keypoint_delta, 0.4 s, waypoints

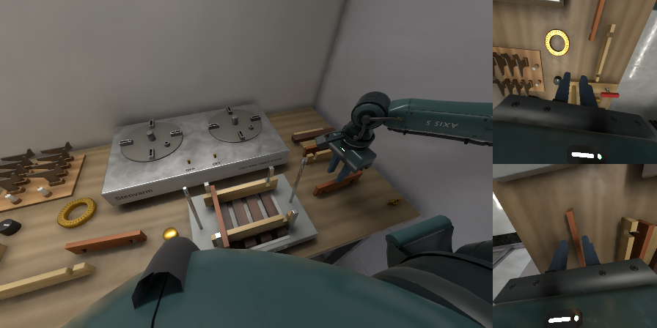R 259 429 349, 0 100 0, -37 0 93, 27. L -498 282 195, 0 100 0, 17 0 -98, 18. Base. Head -18 48. Camera 1316, 0 74 67, 100 0 0

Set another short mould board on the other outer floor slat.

R500502500501499500501499500 L460497493504500502494500499
